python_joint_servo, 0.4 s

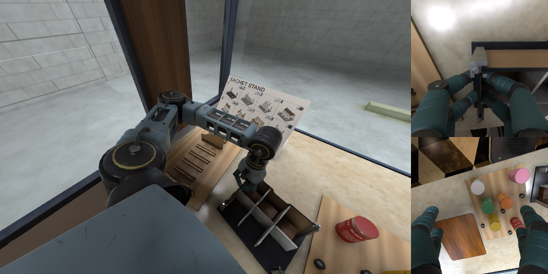R joints 9 121 16 117 -50 96 121, 342 -329 333, 0 0 -100, 0 100 0, 112, tips 19 -66 131, 19 66 131, -19 66 131, -19 -66 131. L joints 74 58 -82 131 -100 92 -15, 354 176 91, 0 2 -100, 4 -100 -2, 0, tips 19 7 130, 19 -9 131, -19 -8 131, -19 8 131. Torso joints 625. Base. Head 55 45. Camera 99 66 568, 40 58 -71, 82 -57 0
right.servo_j([0.164, 2.120, 0.271, 2.048, -0.880, 1.674, 2.115])
right.gripper.move(0.112)
right.move_thumb(0.019, -0.066, 0.131)
right.move_index(0.019, 0.066, 0.131)
right.move_middle(-0.019, 0.066, 0.131)
right.move_ring(-0.019, -0.066, 0.131)
left.servo_j([1.298, 1.012, -1.436, 2.284, -1.746, 1.608, -0.268])
left.gripper.move(0.000)
left.move_thumb(0.019, 0.007, 0.130)
left.move_index(0.019, -0.009, 0.131)
left.move_middle(-0.019, -0.008, 0.131)
left.move_ring(-0.019, 0.008, 0.131)
torso.move(0.625)
base.move(0.000, 0.000, 0.000)
head.move(0.961, 0.786)

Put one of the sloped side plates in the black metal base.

right.servo_j([0.167, 2.119, 0.270, 2.049, -0.880, 1.676, 2.116])
left.servo_j([1.387, 1.040, -1.343, 2.292, -1.597, 1.702, -0.332])
left.gripper.move(0.035)
left.move_thumb(0.019, 0.025, 0.130)
left.move_index(0.019, -0.026, 0.131)
left.move_middle(-0.019, -0.026, 0.131)
left.move_ring(-0.019, 0.026, 0.131)
